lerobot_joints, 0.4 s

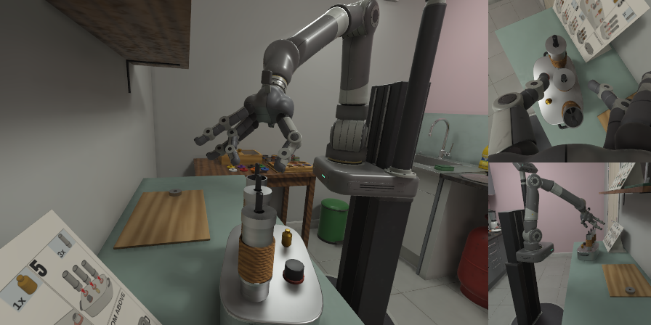R joints -63 4 -24 119 32 36 16, 428 431 314, 19 58 -79, 96 -29 2, 73, tips 0 -51 176, 30 125 157, 0 45 178, -30 119 162. Torso joints 742. Base. Camera 446 896 419, 2 -97 -24, -100 -3 4
{"j1.pos": -63.4, "j2.pos": 3.7, "j3.pos": -23.6, "j4.pos": 119.1, "j5.pos": 32.2, "j6.pos": 35.9, "j7.pos": 16.3, "grip.pos": 48, "thumb_x.pos": 0.0, "thumb_y.pos": -50.6, "thumb_z.pos": 176.0, "index_x.pos": 30.3, "index_y.pos": 125.1, "index_z.pos": 156.5, "middle_x.pos": 0.0, "middle_y.pos": 45.4, "middle_z.pos": 178.1, "ring_x.pos": -30.3, "ring_y.pos": 118.6, "ring_z.pos": 162.3, "t1.pos": 741.9, "forward.pos": 0.0, "left.pos": 0.0, "turn_left.pos": 0.0}

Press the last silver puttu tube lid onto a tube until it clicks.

{"j1.pos": -56.8, "j2.pos": -1.2, "j3.pos": -27.9, "j4.pos": 121.0, "j5.pos": 28.9, "j6.pos": 44.7, "j7.pos": 5.7, "grip.pos": 45, "thumb_x.pos": 0.0, "thumb_y.pos": -47.1, "thumb_z.pos": 175.7, "index_x.pos": 30.3, "index_y.pos": 125.5, "index_z.pos": 156.7, "middle_x.pos": 0.0, "middle_y.pos": 45.2, "middle_z.pos": 177.9, "ring_x.pos": -30.3, "ring_y.pos": 124.5, "ring_z.pos": 156.4, "t1.pos": 742.0, "forward.pos": 0.0, "left.pos": 0.0, "turn_left.pos": 0.0}
